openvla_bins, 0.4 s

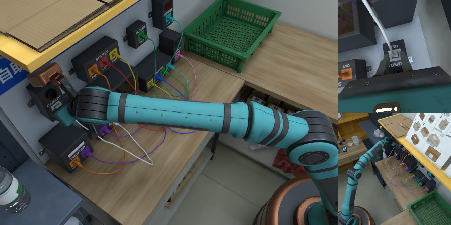R -332 -13 826, -67 2 74, -56 64 -52, 30. Camera 906, 0 -63 -78

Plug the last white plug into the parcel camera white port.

149 133 111 128 129 127 69
